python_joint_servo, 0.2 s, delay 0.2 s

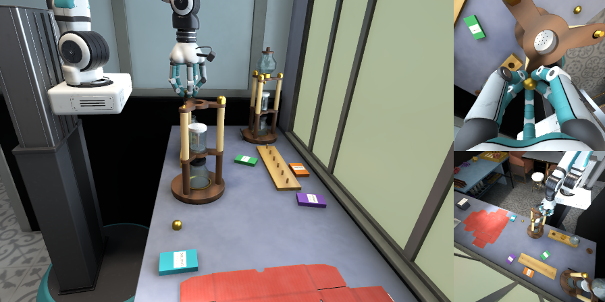R joints 22 -7 133 0 53 170, 381 -132 332, 0 -1 -100, -98 22 0, 22, tips 0 -18 146, 18 -6 146, 11 16 146, -12 16 146, -17 -5 146. Torso joints 732. Base. Camera 326 -981 531, 20 88 -43, 98 -20 4
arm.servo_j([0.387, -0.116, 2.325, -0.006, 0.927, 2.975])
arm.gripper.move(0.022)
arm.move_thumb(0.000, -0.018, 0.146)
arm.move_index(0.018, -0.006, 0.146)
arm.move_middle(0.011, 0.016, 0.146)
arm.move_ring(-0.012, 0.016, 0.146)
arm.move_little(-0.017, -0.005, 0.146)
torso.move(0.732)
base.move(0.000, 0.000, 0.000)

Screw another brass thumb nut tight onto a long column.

arm.servo_j([0.387, -0.121, 2.329, -0.005, 0.927, 2.816])
arm.gripper.move(0.025)
arm.move_thumb(0.000, -0.020, 0.146)
arm.move_index(0.019, -0.006, 0.146)
arm.move_middle(0.013, 0.017, 0.146)
arm.move_ring(-0.012, 0.018, 0.145)
arm.move_little(-0.018, -0.005, 0.146)
